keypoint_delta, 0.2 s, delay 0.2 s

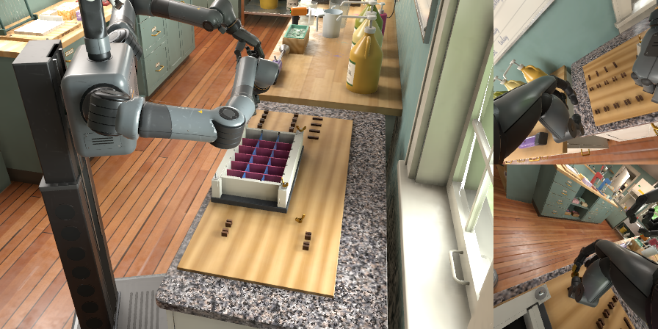R 9 770 1502, -1 100 1, -38 -1 93, 2, tips 17 32 107, 25 57 108, 6 45 63, -14 42 57. L 14 657 1683, 0 100 0, -100 0 -4, 9, tips 17 -29 108, 25 -64 109, 6 -44 75, -13 -40 67. Base. Camera 874, 0 55 84, 100 0 0

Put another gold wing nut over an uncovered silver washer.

R495481427483500541485495531t501504498i500496498m500500500r500499500 L500500499496500500505500501t500500500i499500500m500500500r500500500
